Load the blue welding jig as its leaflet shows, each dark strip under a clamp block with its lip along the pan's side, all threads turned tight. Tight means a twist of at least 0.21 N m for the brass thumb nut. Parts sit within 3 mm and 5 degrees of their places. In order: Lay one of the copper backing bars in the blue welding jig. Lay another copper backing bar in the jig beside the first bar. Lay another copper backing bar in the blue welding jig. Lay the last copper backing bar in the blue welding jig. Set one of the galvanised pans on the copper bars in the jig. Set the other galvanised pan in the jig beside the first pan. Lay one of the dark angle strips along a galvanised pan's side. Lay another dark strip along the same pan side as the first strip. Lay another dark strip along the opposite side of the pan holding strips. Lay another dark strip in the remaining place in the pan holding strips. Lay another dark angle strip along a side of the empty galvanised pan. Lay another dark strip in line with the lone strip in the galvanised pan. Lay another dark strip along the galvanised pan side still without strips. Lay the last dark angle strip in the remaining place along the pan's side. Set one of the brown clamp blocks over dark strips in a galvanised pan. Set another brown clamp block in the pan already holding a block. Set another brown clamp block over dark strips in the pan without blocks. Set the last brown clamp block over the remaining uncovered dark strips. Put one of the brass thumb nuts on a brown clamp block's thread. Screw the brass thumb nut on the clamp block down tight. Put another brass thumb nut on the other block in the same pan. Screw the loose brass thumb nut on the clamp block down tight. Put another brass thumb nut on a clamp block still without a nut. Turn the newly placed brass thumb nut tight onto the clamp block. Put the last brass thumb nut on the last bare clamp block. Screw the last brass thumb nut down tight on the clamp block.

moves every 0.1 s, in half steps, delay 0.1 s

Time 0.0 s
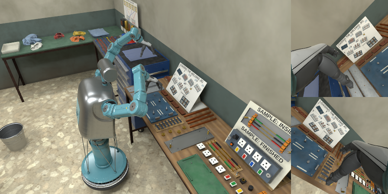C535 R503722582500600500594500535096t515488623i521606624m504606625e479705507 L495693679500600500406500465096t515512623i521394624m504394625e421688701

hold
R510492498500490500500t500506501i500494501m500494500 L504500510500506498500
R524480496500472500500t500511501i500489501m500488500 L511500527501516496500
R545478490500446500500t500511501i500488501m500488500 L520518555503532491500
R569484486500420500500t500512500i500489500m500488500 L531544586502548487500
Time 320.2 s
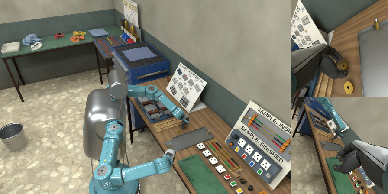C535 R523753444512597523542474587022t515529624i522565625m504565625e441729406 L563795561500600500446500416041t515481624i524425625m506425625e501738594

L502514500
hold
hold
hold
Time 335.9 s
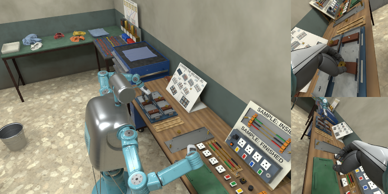C535 R552753452506597525520474594022t515529624i522565625m504565625e482729395 L490784637500600500419500559017t517469624i523438625m504437625e402730654

L502500502500610500500
L502500502500614500500t499469486e605468508
L502500500502616500500
L502500500502616502500
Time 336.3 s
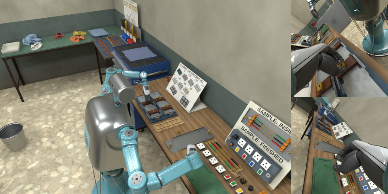C535 R552753452506597525520474595022t515529624i522565625m504565625e482730395 L490784637501600500486500599017t518469624i524438625m504437625e422725655

L502500500502616502500e607484486
L502500498502616502500
L502500498502616502500e589486477
L502500498502616502500t498469486m501516492
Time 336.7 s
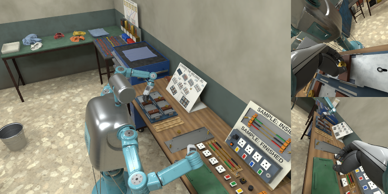C535 R552753452506597525520474595022t515529624i522565625m504565625e482730395 L491784637501600499564500577017t517470624i524438625m504437625e441722652

L502500498502616502500e561482475
L500500498502614502500
L500500498504602501500
L500500498502582502500t497469487m500515493
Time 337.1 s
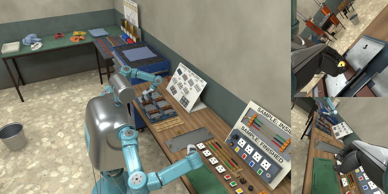C535 R552753452506597525520474595022t515529624i522565625m504565625e482729395 L491784637501600499600500509017t517470624i524438625m506437625e450720649

L500500498502548502500
hold
hold
L500498498502496500500t498477492i498511496m499512495
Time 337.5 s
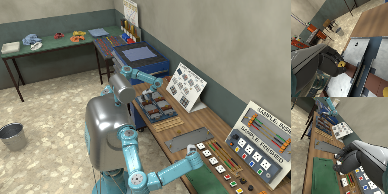C535 R552753452506597525520474595022t515529624i522565625m504565625e482729395 L491784637500600499599500489017t515470624i524438625m507436625e450720648

L500496498502490500500t500493498i499503499m500504499
L500496498502476500500t501501500i500499500m500499500e500498500
L500498498502460502500t501501500i500499500
L500498498502428502500t500501500i500498500m500499500e491506506
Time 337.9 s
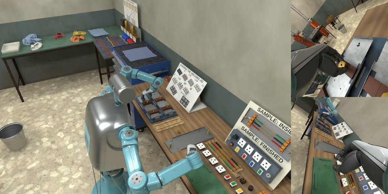C535 R552753452506597525520474595022t515529624i522565625m504565625e482730395 L491784637500600499600500506022t516472624i524436625m507434626e450720648

L500498500500398500500t500502500i500498500m500498500
L500498502500384500500t500505500i499496500m500495500e458508517
L498500502500382502500i499495500m500496500
L498500500500384502500t500502500i500497500
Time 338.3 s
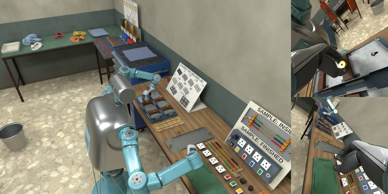C535 R552753452506597525520474594022t515529624i522565625m504565625e482729395 L491784637500600500566500575030t516476624i524431626m507430626e442722652

L498500500500384500500m500500499e410506521
L498500500500382500500
L498500500500382500500t499500500
L498500500500382500500
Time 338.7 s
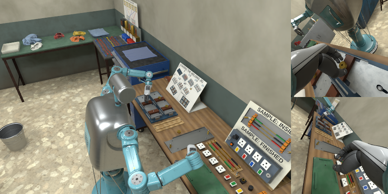C535 R552753452506597525520474594022t515529624i522565625m504565625e482729395 L491784637499600501486499599031t516476624i524430626m507430625e423724655

L498500500500384498500
L498500500500390498500
L500500500500394498500
L500498498500400498500
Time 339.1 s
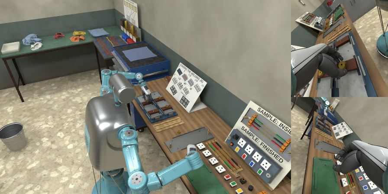C535 R552753452506597525520474594022t515529624i522565625m504565625e482729395 L491784638499600500418499558031t515477624i524430626m507430625e402730654

L500498498500406498500
L500500498500410500500
L500500498500410500500
L500500500500408500500
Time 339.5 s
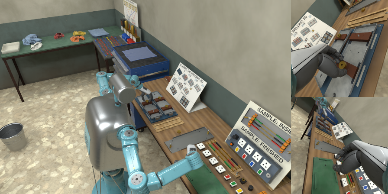C535 R552753452506597525520474594022t515529624i522565625m504565625e482729395 L490784637499600500400499495031t515477624i524430626m507430625e396733652

L500500500500406500500
L502500502500400500500
L502502502500396500500e592466519
L502502500500388500500
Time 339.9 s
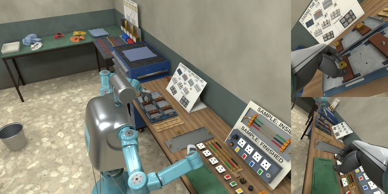C535 R552753452506597525520474595022t515529624i522565625m504565625e482729395 L490784637499600499428499431031t515477624i524430626m507430625e408729655

L500500502502388500500e630456502
L500502500502398502500e619460494
L500502500502420502500
L500500500500454502500
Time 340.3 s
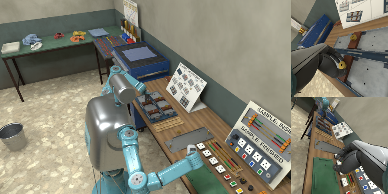C535 R552753452506597525520474595022t515529624i522565625m504565625e482730395 L491784637501600500491500400031t515477624i524430626m507430625e430721654

hold
hold
hold
Lt500499500i500502500
Lt500495500i500506500m499504500
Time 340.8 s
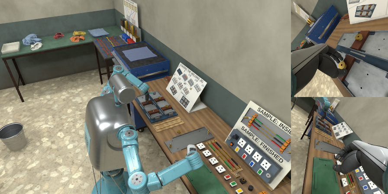C535 R552753452506597525520474594022t515529624i522565625m504565625e482730395 L491784637500600500498500400031t515476624i524431626m507430625e433721654

hold
Lt500496500i500506500m500504500
Lt500501500i500506500m500504500
Li500501500m500504500
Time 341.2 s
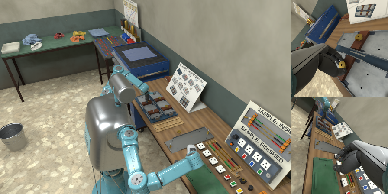C535 R552753452506597525520474594022t515529624i522565625m504565625e482730395 L491784637500600500498500400023t515474624i525437626m506435625e433721654

Lm500505500
Lt501490498i499506498m500503499
Lt502478494i498512496m500508496
Lt502475492i497514496m499510495
L500500498500502500500
L498500500500532500500m499510496
L498502500500576500500t502475492i498515495m500512495
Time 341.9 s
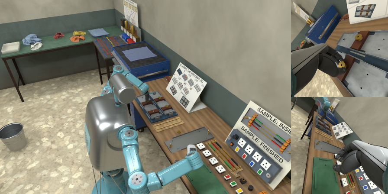C535 R552753452506597525520474594022t515529624i522565625m504565625e482730395 L491784637500600500495500400018t515471624i523438626m506437625e430722654

L498500500500604500500t503472489i498517493m500513494e382526510
L498500500500614500500t503469487i497518493m500514493
L498502498500612500500t503468487m499515493
L498500500500608498500
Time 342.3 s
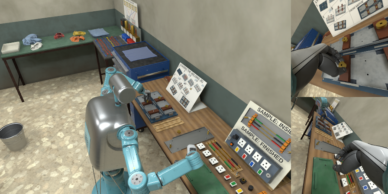C535 R552753452506597525520474594022t515529624i522565625m504565625e482730395 L491785637499600500429499429018t516471624i524439626m506437625e406728655

L498500500500602498500
L498502500500596498500
L498502502500592500500
L498500502500590500500
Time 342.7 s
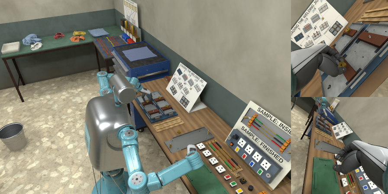C535 R552753452506597525520474594022t515529624i522565625m504565625e482730395 L491785637499600500400499494017t516470624i523439626m505437625e396733652

L498500502500590498500
L498500502500594498500
L500500502500600500500e562476516
L500500502500604500500t502469487
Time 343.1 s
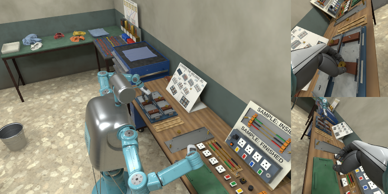C535 R552753452506597525520474594022t515529624i522565625m504565625e482729395 L490785637500600501418500557017t516470624i523438626m505437625e403730654

L500500502500608500500e593468512
L500500502500612500500
L502500502500614500500
L502502502500614500500e612482491
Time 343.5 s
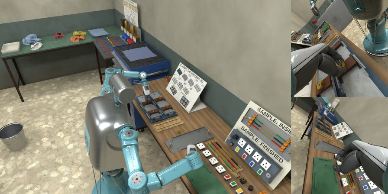C535 R552753452506597525520474595022t515529624i522565625m504565625e482730395 L490785637500600500482500598017t515470624i523438626m505437625e423725655

L502502500500614500500
L502500500502614502500
L502502500502614502500e579486476
L502502500500614500500
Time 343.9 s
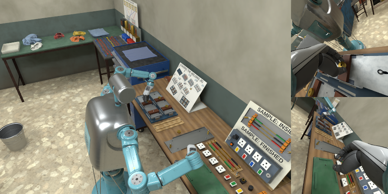C535 R552753452506597525520474595022t515529624i522565625m504565625e482729395 L490785637500600500560500580017t515470624i523439626m505437625e442722652

L502502500500614500500t501469487m500514494
L502502498502610500500e538488483
L500500498502598500500
L500500498500574502500
